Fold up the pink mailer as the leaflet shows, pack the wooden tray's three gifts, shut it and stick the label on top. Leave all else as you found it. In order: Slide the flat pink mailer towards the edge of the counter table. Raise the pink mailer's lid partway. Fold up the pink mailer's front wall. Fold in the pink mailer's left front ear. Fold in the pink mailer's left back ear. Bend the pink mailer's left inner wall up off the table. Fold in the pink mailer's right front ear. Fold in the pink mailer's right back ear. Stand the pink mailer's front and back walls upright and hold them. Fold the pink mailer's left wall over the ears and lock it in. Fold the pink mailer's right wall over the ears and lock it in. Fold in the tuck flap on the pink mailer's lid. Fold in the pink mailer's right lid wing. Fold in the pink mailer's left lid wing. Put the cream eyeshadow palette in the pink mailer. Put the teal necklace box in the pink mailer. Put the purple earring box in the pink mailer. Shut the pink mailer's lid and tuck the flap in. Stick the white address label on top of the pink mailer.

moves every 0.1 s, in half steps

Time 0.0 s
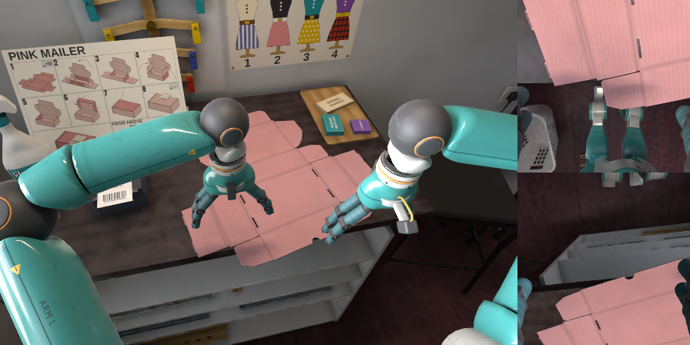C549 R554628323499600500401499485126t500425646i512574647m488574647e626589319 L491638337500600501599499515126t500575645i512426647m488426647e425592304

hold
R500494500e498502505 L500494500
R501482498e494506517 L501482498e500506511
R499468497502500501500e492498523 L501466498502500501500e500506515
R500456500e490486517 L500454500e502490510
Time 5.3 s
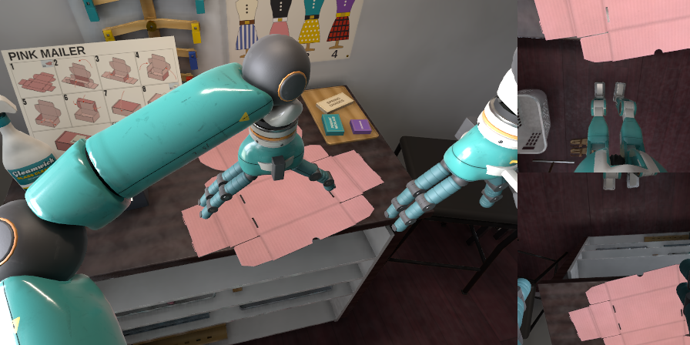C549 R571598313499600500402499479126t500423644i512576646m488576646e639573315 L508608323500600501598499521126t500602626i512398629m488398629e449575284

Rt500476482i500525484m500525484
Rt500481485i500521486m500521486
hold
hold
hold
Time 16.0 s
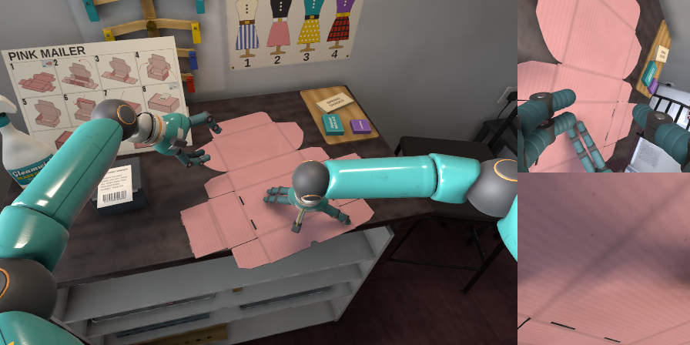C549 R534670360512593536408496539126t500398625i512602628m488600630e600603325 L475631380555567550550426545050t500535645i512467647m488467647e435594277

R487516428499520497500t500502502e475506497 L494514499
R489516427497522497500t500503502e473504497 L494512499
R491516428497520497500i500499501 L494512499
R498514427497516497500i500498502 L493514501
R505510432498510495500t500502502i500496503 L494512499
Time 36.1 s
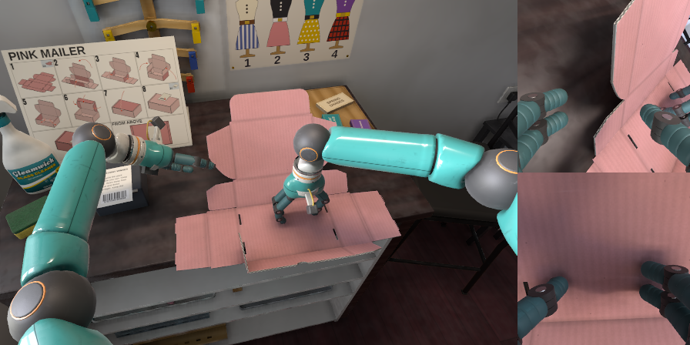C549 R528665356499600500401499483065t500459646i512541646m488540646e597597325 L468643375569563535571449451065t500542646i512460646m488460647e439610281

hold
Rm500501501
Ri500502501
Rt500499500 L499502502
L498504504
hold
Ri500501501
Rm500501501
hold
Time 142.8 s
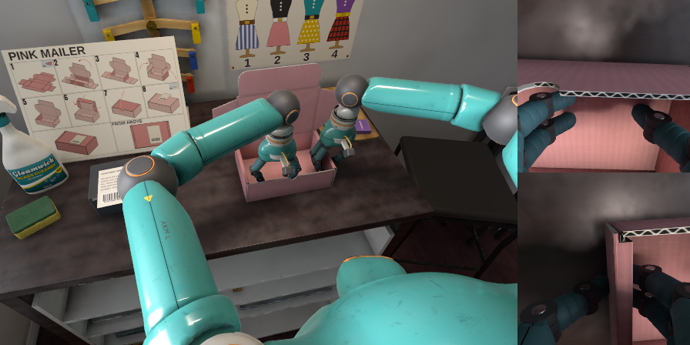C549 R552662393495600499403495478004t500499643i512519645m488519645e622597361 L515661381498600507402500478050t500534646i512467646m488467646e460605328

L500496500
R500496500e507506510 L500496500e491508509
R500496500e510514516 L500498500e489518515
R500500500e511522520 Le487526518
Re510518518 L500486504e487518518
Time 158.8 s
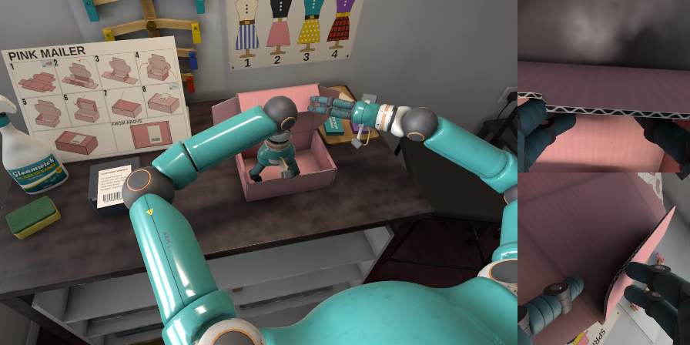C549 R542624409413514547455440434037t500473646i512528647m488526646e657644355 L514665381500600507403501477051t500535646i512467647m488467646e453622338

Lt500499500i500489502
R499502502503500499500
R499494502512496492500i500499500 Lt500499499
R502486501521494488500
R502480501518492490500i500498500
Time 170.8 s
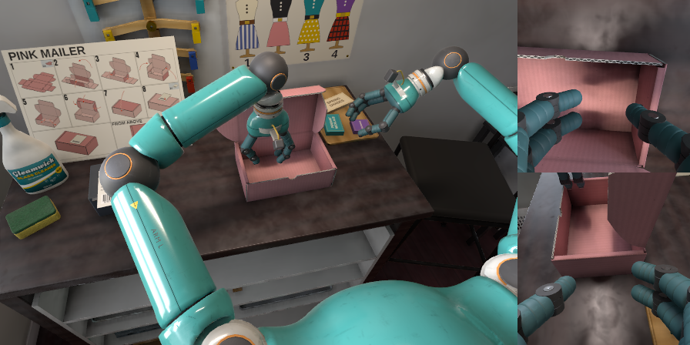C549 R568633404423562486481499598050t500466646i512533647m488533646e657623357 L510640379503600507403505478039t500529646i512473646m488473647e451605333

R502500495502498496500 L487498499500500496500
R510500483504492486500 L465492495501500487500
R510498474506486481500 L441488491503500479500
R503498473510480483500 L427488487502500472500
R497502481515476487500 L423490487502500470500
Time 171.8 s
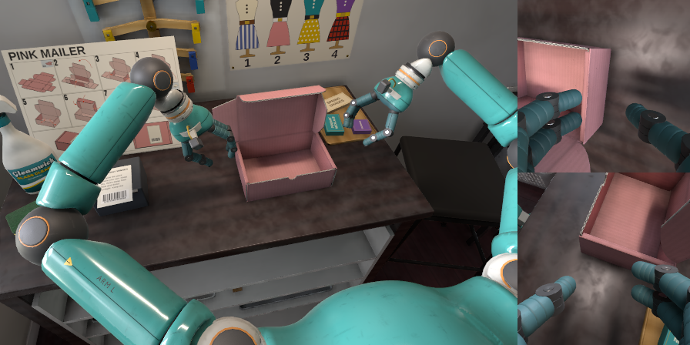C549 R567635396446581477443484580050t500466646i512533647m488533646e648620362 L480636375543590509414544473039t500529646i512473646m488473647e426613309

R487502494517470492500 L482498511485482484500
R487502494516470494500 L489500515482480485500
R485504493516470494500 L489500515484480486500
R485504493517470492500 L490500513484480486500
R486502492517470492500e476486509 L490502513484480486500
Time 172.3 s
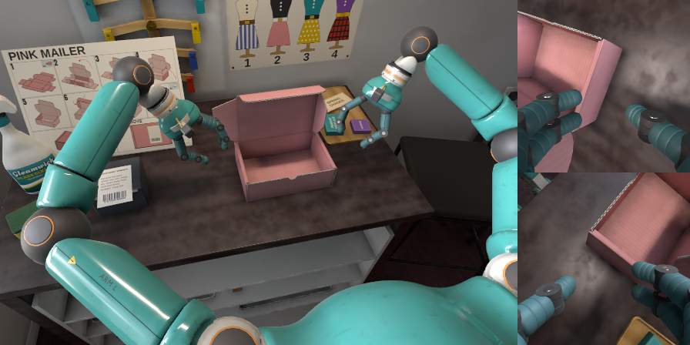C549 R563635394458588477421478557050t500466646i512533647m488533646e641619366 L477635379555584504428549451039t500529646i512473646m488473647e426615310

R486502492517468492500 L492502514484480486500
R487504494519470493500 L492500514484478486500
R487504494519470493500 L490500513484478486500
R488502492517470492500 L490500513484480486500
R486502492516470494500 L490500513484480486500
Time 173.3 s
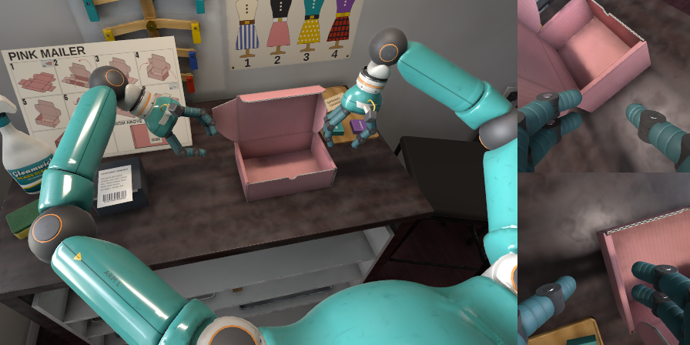C549 R556638390482598490402482496050t500466646i512533647m488533646e631610368 L472635386574568506468542415039t500529646i512473646m488473647e427618312

R484504493516470494500 L490502513484478486500
R468502488517476492500 L492496514484480486500
R446510484517484488500 L490500513484480486500
R424514483514492484500e428468505 L490500513484480486500
R410518481514498484500e411466502 L488500512484478486500
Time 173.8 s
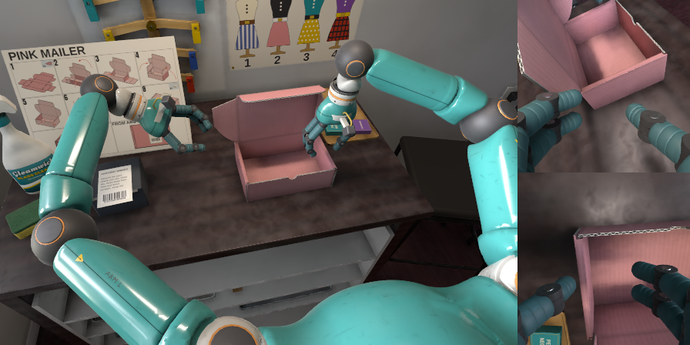C549 R542640387494600502403495478050t500466646i512533647m488533646e618605370 L469634390580559511491531405039t500529646i512473646m488473647e426620312

R419528485512500488500e418488502 L491500511484480486500
R447550491505500494500e447510505 L491502511484480486500
R473566497 L492500514484480486500
R486574498502500501500 L492500514484478486500
R489574500 L492502512485478484500
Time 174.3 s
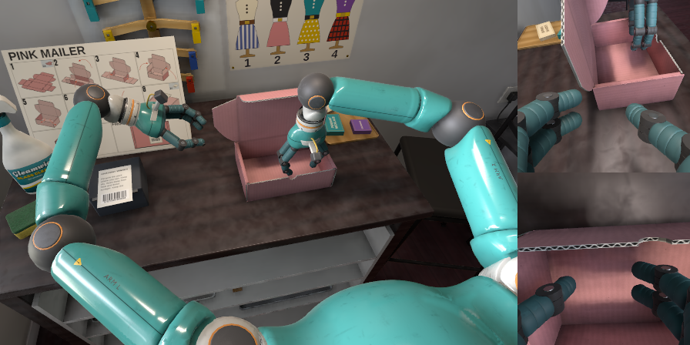C549 R531656385499600507403500478050t500466646i512533647m488533646e606609371 L467634394585550520514516402039t500529646i512473646m488473647e425622310

R491562500 L491500511485480484500e494518493
R496550500 L491498511484480486500e495522496
R498538499 L492500514484480486500e495518496
R501526498 L493500510488484488500e495514496
R503518499 L496500505494492495500e498510495
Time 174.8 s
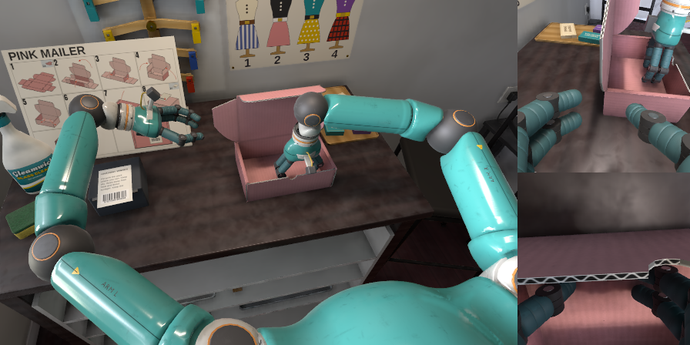C549 R530665385497600507402499478049t500466645i512532645m488533646e606615373 L465634397586542528531500405039t500529646i512473646m488473647e423627308

hold
Ri500502502
hold
R503518499i500503502
L499500506501500498500
L503500537503494488500e515524524
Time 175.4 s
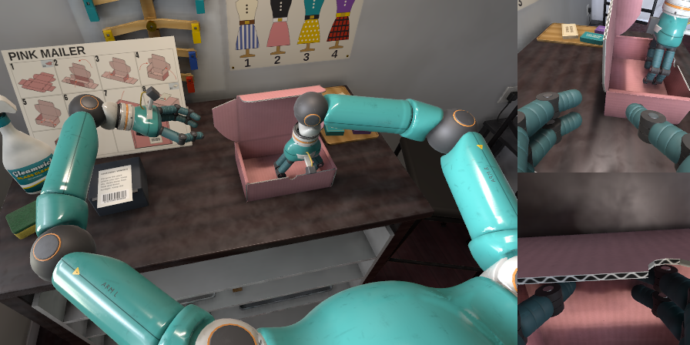C549 R530665385497600507402499478049t500466645i512531645m488533646e606615373 L465633398587541529532500405039t500529646i512473646m488473647e424627309

Ri500504503 L507502571508486477500e529544544
L524504572508486477500e531546543
Ri500505503 L539502549506490483500
L543498506
Ri500506503 L538502469
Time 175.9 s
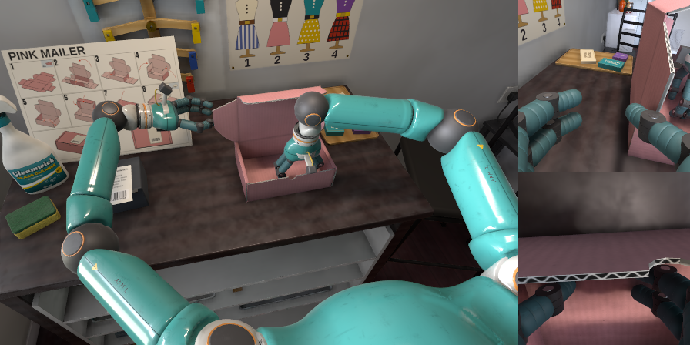C549 R530665385497600507403498478049t500466645i512531646m488533646e606614373 L473633409589526538540500408039t500529646i512473646m488473647e429637316

R503520499 L534500449
L537502448t500501500
Ri500507503 L549500461
Ri500508503 L557500475t500502500
L562500495e501500503
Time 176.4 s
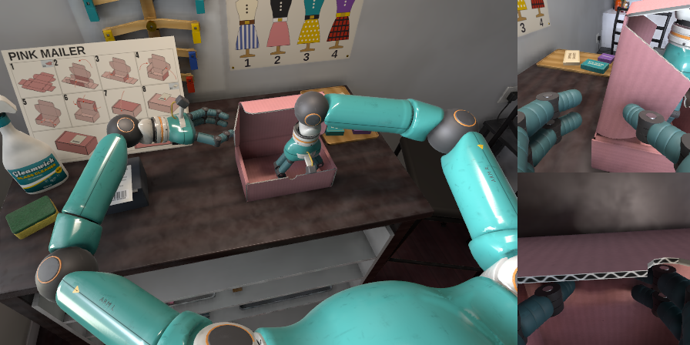C549 R530665385497600507403498478049t500465645i512531646m488533646e606614373 L485634398588526539540500408036t500526644i512473646m488473647e422639305

Ri500509503 L563498511t500505501e510498518
L543498513e510498518
Ri500510503 L514500508t500505502e504498506
L502502505t500503501
hold
Ri500510502 Lt500497500i500503500m500504500
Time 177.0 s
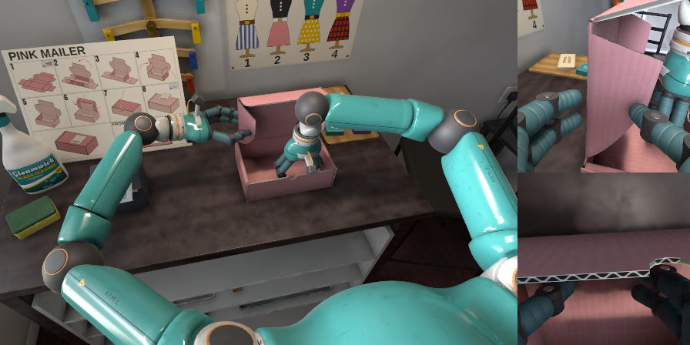C549 R530665385496600507403498478049t500466645i512531646m488533646e606615373 L493634400589526538540500408042t500531646i512473646m488473647e423638308

Ri500511502 L506500507t500487500i500511501m500512500
L513500510m500513500
Ri500511503 L516502514t500487499i500512500m500511499
Ri500511503 L518502515t500496498i500502498m500504498
Ri500512503 L516500514t500488494i500507496m500509495
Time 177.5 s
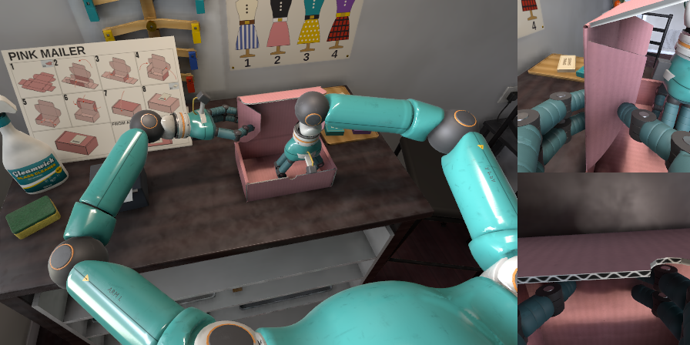C549 R530665385497600507402498478049t500466645i512532646m488533646e606615373 L496633402589526538540500408021t500520646i512483647m488482647e425638310

L512500512t500480490i500513493m500515493
L508500510t500479490i500515493m500516493
L506500507t500482492i500515494m500517494
Ri500513503 L504500506t500488495i500512496m500515495
L504500506
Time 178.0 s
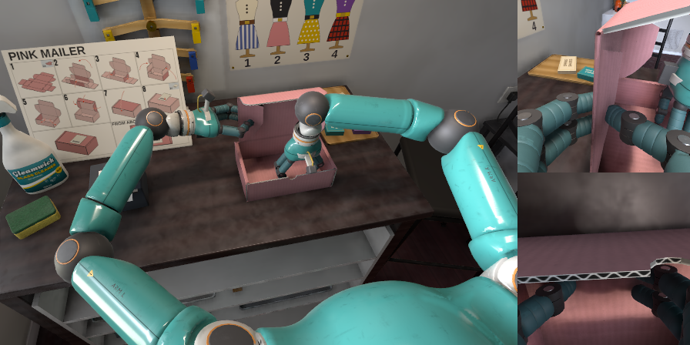C549 R530665385497600507402498478049t500466645i512532646m488533646e606615373 L497633404589526538540500408001t500509641i512491642m488490643e426639312

Lt500487495i500512496
Ri500514503 L506500505m500514495
Lt500488495i500511496m500513495
Rt500499500 Lt500490496i500510496m500512496
Ri500515503 Lt500492497i500509497m500511496
Lt500493498i500507497m500509497
Rt500499501 Lt500494498i500506498m500508497
Ri500516503 Lt500495499m500507498
Lt500497499i500505498m500506498
Ri500516503 Lt500498499i500504498
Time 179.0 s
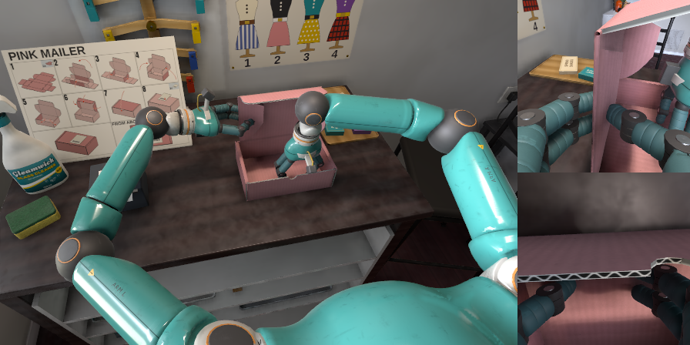C549 R530665385497600507402498478049t500466646i512532646m488533646e606615373 L497633405588526539540500408003t500510643i512491644m488490645e427638313

Lt500499500i500503499m500504499
Ri500517503 L503500499t500499500i500501500m500502500
Rt500498500 L501500498t500500501i500499500m500499500
L496500498t500502500i500498500m500498500
Ri500517502 L495500498t500503500i500497500m500497500
Ri500517502 L492502499t500504500i500496500m500496500
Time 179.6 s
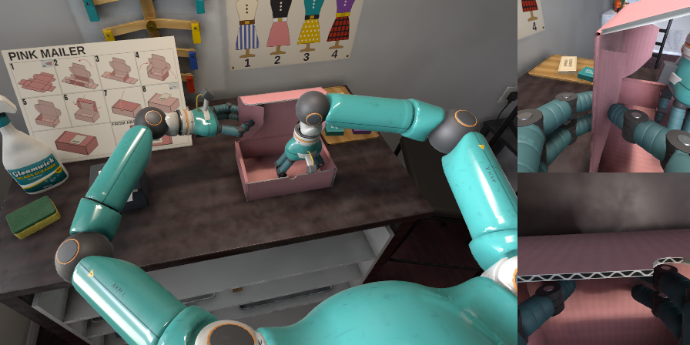C549 R530665385496600507402498478050t500466646i512533647m488533646e606615373 L497633404589526538540500408008t500513643i512488645m488487646e426639312

L490502498t500514501i500486501m500487500
Ri500517502 L490500498t500521502i500480501m500481500
L490500498t500522501m500485500
L484502493t500518501i500491501m500492501
L473502488t500512500i500498501
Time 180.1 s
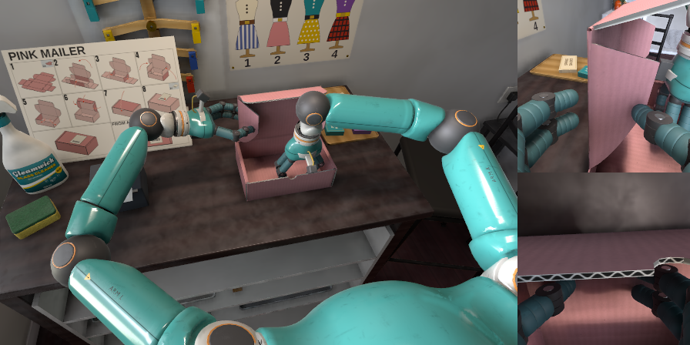C549 R530665385496600507402498478050t500466646i512533647m488533646e606615373 L494633402589526538540500408050t500536645i512469646m488469646e425639310

L456502485t500505501
Rt500498499 L439502485t500495500e484494473
L427502496t500491501e489492482
Ri500518502 L427502506t500491500e499502497
Rt500501500 L452502509
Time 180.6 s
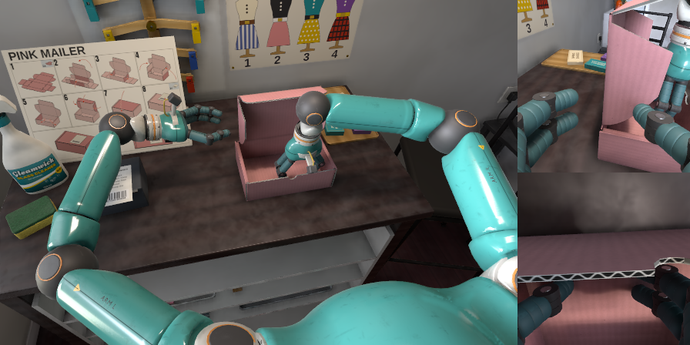C549 R530665385496600507402498478052t500464645i512533647m488533646e606615373 L478633400589526538540500408047t500534646i512469647m488469647e422638306

L482502505
hold
hold
hold
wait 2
L498500505
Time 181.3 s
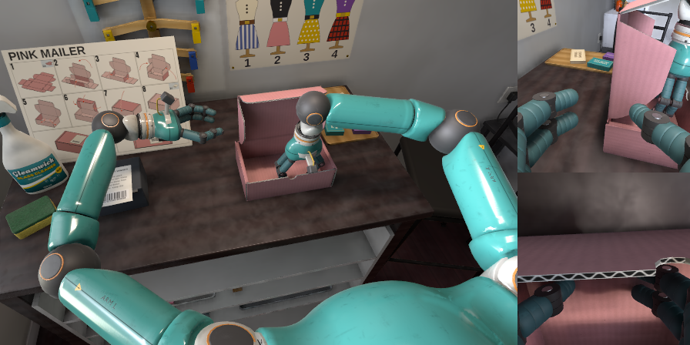C549 R530665385496600507402498478051t500465645i512533646m488533646e607615373 L476633400589526538540500408045t500532645i512469647m488469647e422638306

hold
hold
hold
R498484495t500497500i500522501m500504500 L493502486498502505500t500503500i500497500m500497500
R500448491t500488500i500532498m500513500 L489502471497506512500t500512500i500488500m500488500
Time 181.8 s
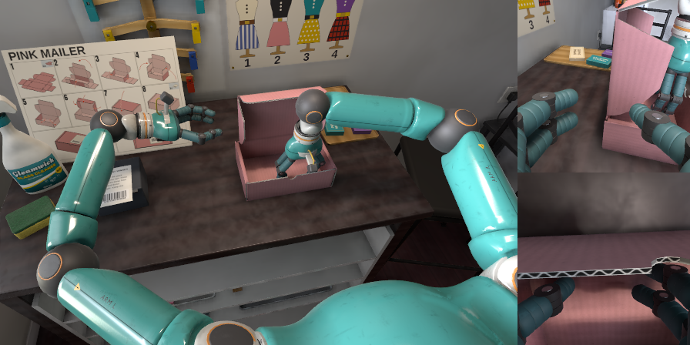C549 R530662385497600506403499478060t500464645i512548648m488534646e606614373 L475633399588529537539500408047t500533645i512468647m488468647e422638306

R494416493t500480500m500521500 L487500466496508514500t500520500i500480500m500480500
R494408495t500475500i500513498m500526500e484446486 L490498465495508515500t500524500i500474500m500474500
R500418500t500473500i500512500m500526500 L492500465495506515500t500526500i500472500m500476500
R515430505t500479501i500511501m500523500 L491502467496506514500t500528499i500476500m500476500
R549456509t500485500 L491502467494508513500t500528494i500474493m500474494
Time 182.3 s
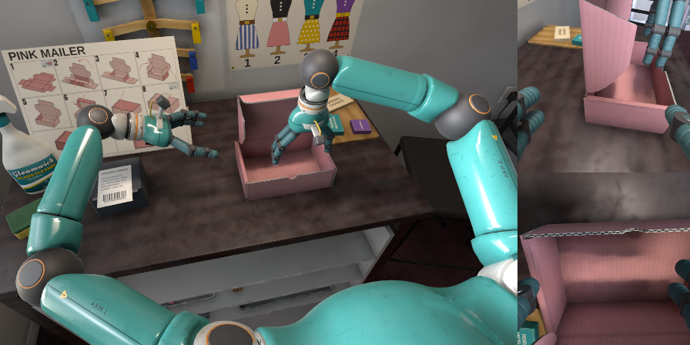C549 R532640384498600507403500477125t500430646i512573646m488570647e604602370 L471634389585542530533501405120t500570646i512432647m488433647e419632301

R581480515m500508499 L491500467493508515500t500528488i500472487m500470487
R597492518t500496499e590488490 L493500466495508515500t500526483i500470483m500469483
R597496520e590480481 L493502468496508514500t500517486m500477486
R590494525e581492482 L495508467497506512500t500511490
R581498534500498500500e566506486 L502514470495504511500
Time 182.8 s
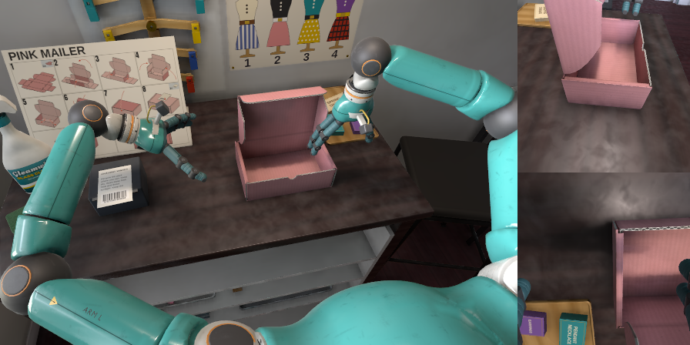C549 R557638391498600508403499477126t500424645i512574646m488575646e626600367 L470635379581554523527501404126t500599628i512400630m488400630e418628296

R561504559502492501500e544512491 L510518474497504507500
R541510580505488502500e518514499 L517524477498504505500i500499499
R529510590507488503500 L522528479498504504500
R525510595507488503500 L527530479
R524512597507486503500 L530534478500502500500
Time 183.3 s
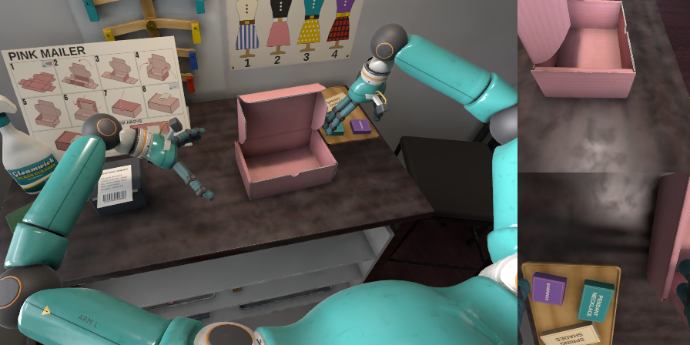C549 R568640414494599512406498467126t500424645i512574646m488575646e632604366 L476642373579558519524500403126t500601627i512399629m488399630e416628291

R524512597507486503500 L529532480500502500500
R524512597507486503500 L527532479500502500500
R523512594509486504500 L527532479500502500500
R522510596509488504500 L529532480
R520508591507488503500 L528532482499502502500
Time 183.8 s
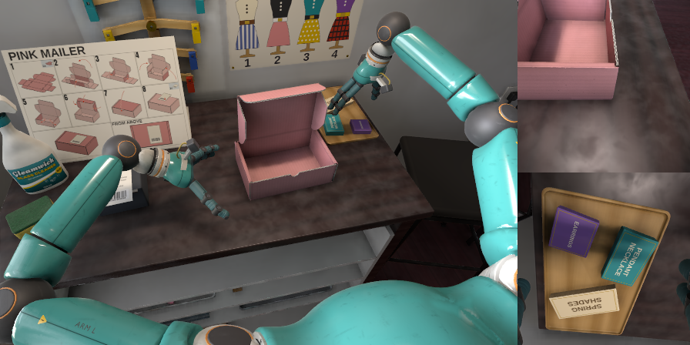C549 R575643440488598516411497455126t500424645i512574646m488575646e622608370 L484651367579558518522500402126t500601627i512399629m488399630e415629287

R511506553505492502500 L517520488
R503502517
R499498502
hold
hold
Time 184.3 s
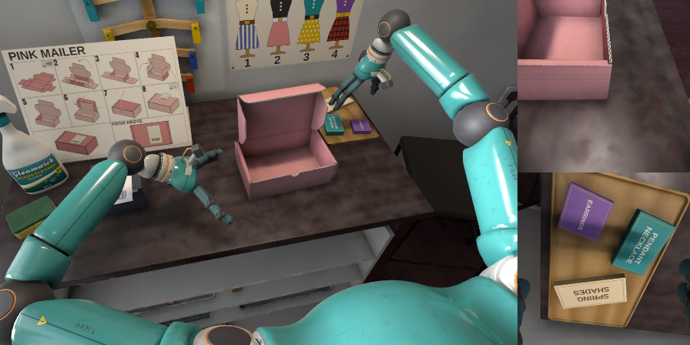C549 R576644445487598518412497453126t500424645i512574646m488575646e617608371 L485653366579559518522500402126t500601627i512399629m488399630e414630286

hold
hold
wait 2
B505500500
B517500500
B531500500
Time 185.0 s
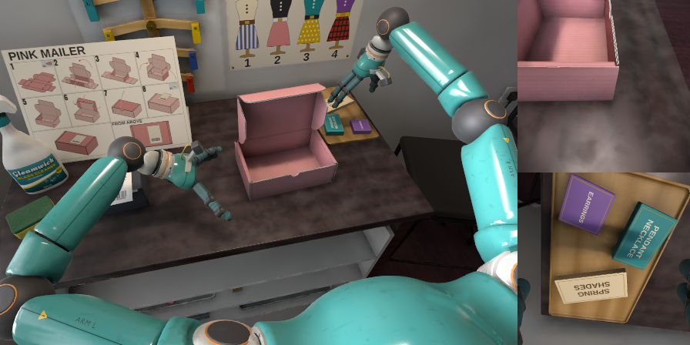C549 R575643448487597519412497453126t500424645i512574646m488575646e616608374 L484652370579559518522501402126t500601627i512399629m488399630e414630289

L499504508 B540500500
B537500501
B523500501
hold
hold
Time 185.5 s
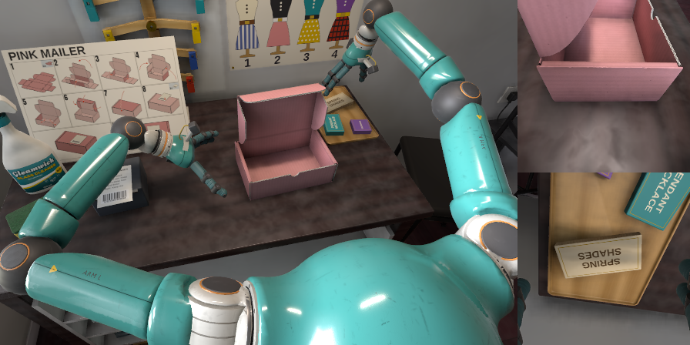C549 R571644463487598518412497453126t500424645i512574646m488575646e613608389 L481653385579559517522500402126t500601627i512399629m488399630e410630304

hold
hold
hold
hold
hold
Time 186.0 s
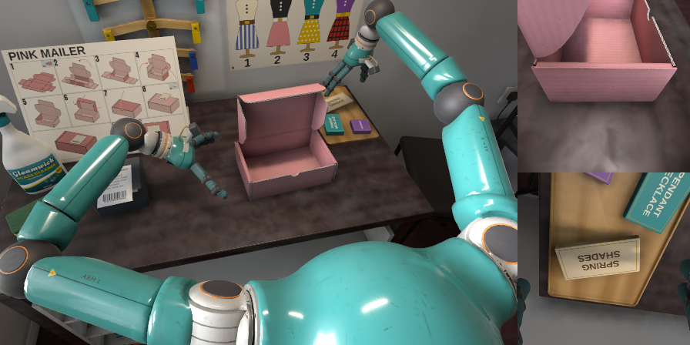C549 R572643462487597518412497453126t500424645i512574646m488575646e613608388 L481653383579559518522500402126t500601627i512399629m488399630e411630303

hold
hold
R493532516502502496500t500501501i500499501
R485560528504502495500i500499500m500499500
R485566528504502495500
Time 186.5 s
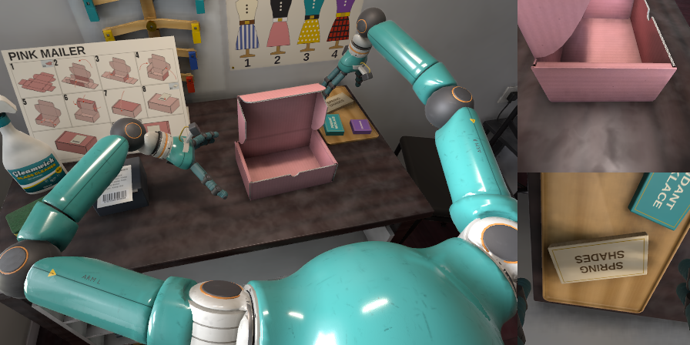C549 R570652466489597520412500453126t500424646i512573647m488574646e610612389 L481653383579559518522500402126t500601627i512399629m488399630e411630303

R490554522t500501500
R492544514502500496500
R495536506
R496532505
R498530505
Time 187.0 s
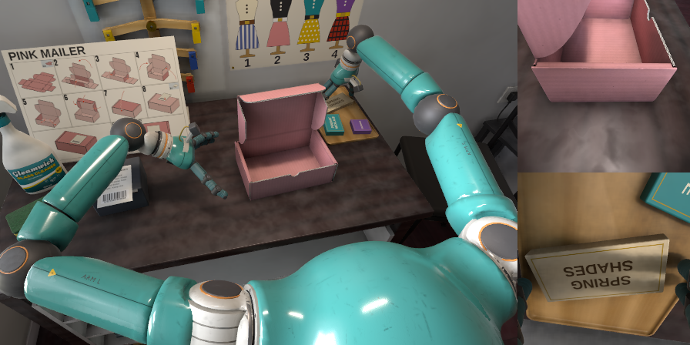C549 R568663469491597521411502454126t500425646i512573646m488574646e605618390 L481653383579559518522500402126t500601627i512399629m488399630e411630303

R498518504
R500506500
Ri500499501
hold
hold
R498500499
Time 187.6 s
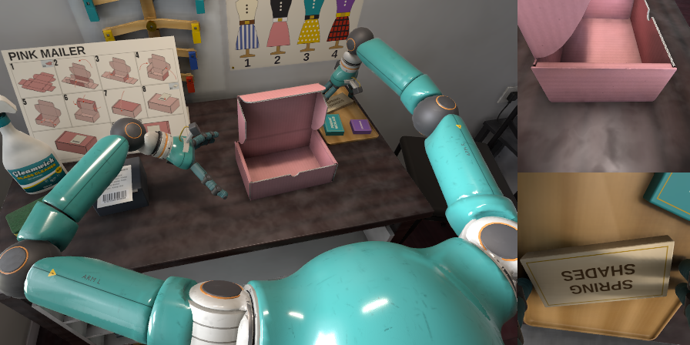C549 R568664469490597520411501454126t500425646i512574646m488574646e605619390 L481653383579559518522500402126t500601627i512399629m488399630e411630303

R496498498
R489498495
R483498490
R486500492499500502500
R495504498498500504500
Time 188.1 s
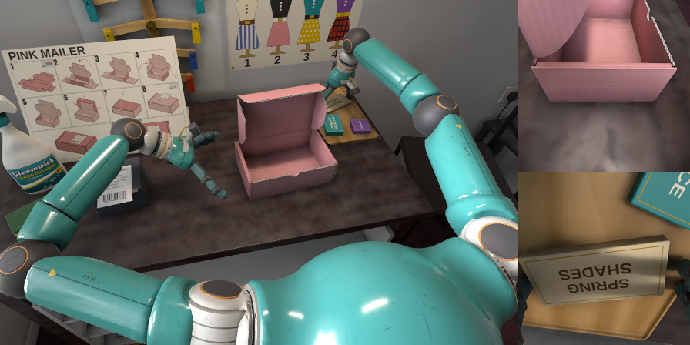C549 R565664468490597520411501454126t500425646i512572647m488574646e606619390 L481653383579559518522500402126t500601627i512399629m488399630e411630303

R500506500498500505500
R500506500498500505500
hold
Ri500502499
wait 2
Rt500508500i500493499m500491500
